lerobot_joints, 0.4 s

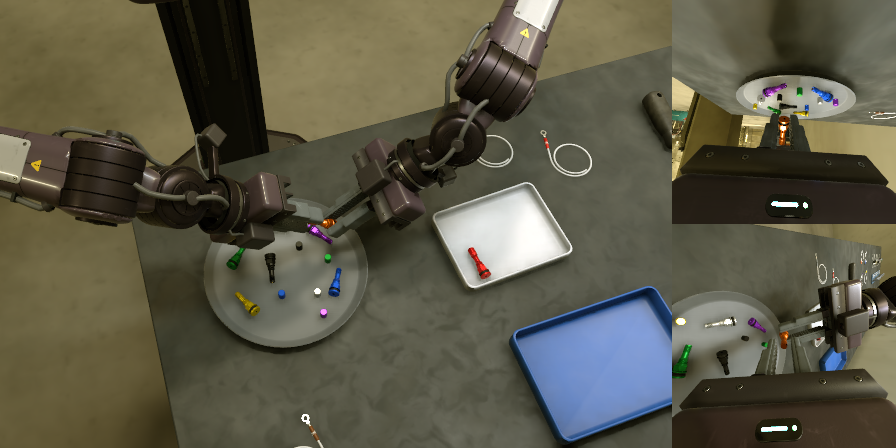R joints 57 41 -69 105 -56 3 153, 442 32 98, -1 73 -68, 18 67 72, 20. L joints 64 59 -85 107 -42 19 45, 442 72 69, 0 -77 -64, 100 0 0, 15. Torso joints 725. Base. Camera 837 -70 824, -45 17 -88, 32 95 1
{"right_j1.pos": 56.9, "right_j2.pos": 40.9, "right_j3.pos": -68.9, "right_j4.pos": 105.3, "right_j5.pos": -55.5, "right_j6.pos": 3.1, "right_j7.pos": 153.2, "right_grip.pos": 18, "left_j1.pos": 64.0, "left_j2.pos": 59.0, "left_j3.pos": -85.1, "left_j4.pos": 106.7, "left_j5.pos": -41.5, "left_j6.pos": 18.9, "left_j7.pos": 45.2, "left_grip.pos": 13, "t1.pos": 725.0, "forward.pos": 0.0, "left.pos": 0.0, "turn_left.pos": 0.0}

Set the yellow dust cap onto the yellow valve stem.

{"right_j1.pos": 58.3, "right_j2.pos": 43.4, "right_j3.pos": -67.7, "right_j4.pos": 107.4, "right_j5.pos": -57.9, "right_j6.pos": 4.5, "right_j7.pos": 153.6, "right_grip.pos": 18, "left_j1.pos": 65.0, "left_j2.pos": 58.8, "left_j3.pos": -85.4, "left_j4.pos": 106.4, "left_j5.pos": -42.7, "left_j6.pos": 18.7, "left_j7.pos": 44.1, "left_grip.pos": 0, "t1.pos": 725.1, "forward.pos": 0.1, "left.pos": 0.0, "turn_left.pos": 0.0}
